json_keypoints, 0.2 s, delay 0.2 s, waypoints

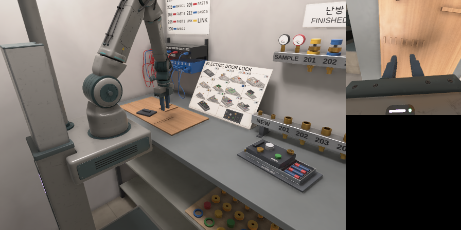R 418 110 94, 0 0 -100, 98 20 0, 28. Base. Camera -220 -750 511, 57 72 -40, 77 -64 -5
{"arm": {"points": [418.8, 109.9, 214.0, 394.7, 104.8, 94.2, 441.8, 114.3, 93.9]}, "base": [0.0, 0.0, 0.000]}

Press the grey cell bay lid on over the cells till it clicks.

{"arm": {"points": [412.4, 214.7, 201.1, 388.8, 209.1, 81.1, 435.3, 220.8, 81.0]}, "base": [-0.2, 0.0, 0.000]}
